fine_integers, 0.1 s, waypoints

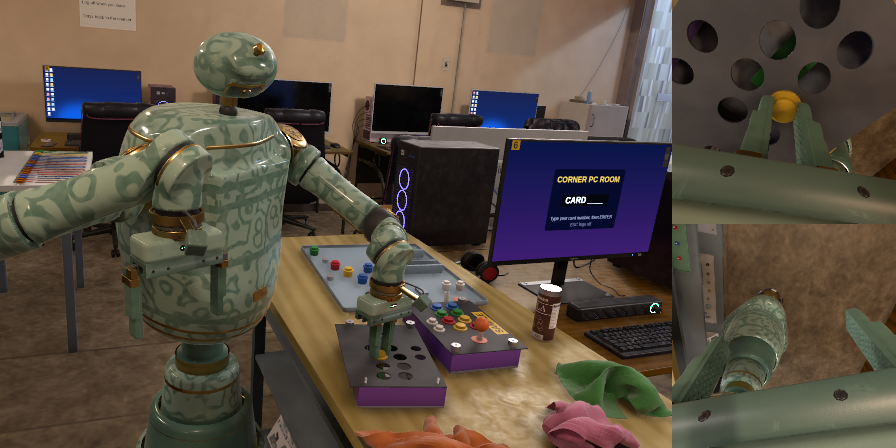R 274 -436 1111, 0 1 -100, -40 -92 -1, 110. L 434 0 904, 0 0 -100, -49 -87 0, 21. Base. Camera 742 -1028 1463, -37 89 -27, 91 40 7
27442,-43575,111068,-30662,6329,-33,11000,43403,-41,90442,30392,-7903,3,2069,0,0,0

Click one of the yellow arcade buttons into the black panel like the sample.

27406,-43568,111110,-30658,6331,-35,11000,43403,-75,90631,30445,-7688,8,2869,32,0,-3
